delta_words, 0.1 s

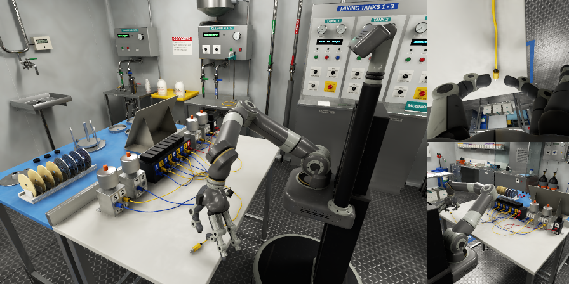R -42 622 595, -23 94 -26, 68 -4 -73, 24, tips 0 -25 158, 30 124 157, 0 22 160, -30 124 157. Base. Camera 668, -1 42 91, 100 2 0

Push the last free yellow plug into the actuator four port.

R left 1 down 3 near 1 close 1t500501500i500500500m500500500r500500500
